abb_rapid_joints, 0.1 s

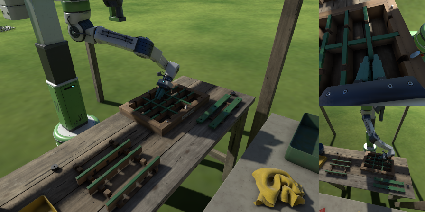R joints -19 80 -124 87 98 -99 20, 654 262 50, -3 -72 -69, -100 5 0, 12. Torso joints 554. Base. Camera 1451 -672 748, -55 65 -53, 77 63 -2
MoveAbsJ [-18.9,80.4,-124.3,86.5,98.0,-98.7,19.9], vmax, fine, tool0;
g_MoveTo 11.7;
Set_torso [553.8];
Set_base [0.0,0.0,0.0];

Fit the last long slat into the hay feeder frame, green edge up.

MoveAbsJ [-19.0,80.2,-124.4,86.3,97.8,-98.7,19.9], vmax, fine, tool0;
g_MoveTo 23.7;
Set_base [0.1,0.0,0.0];
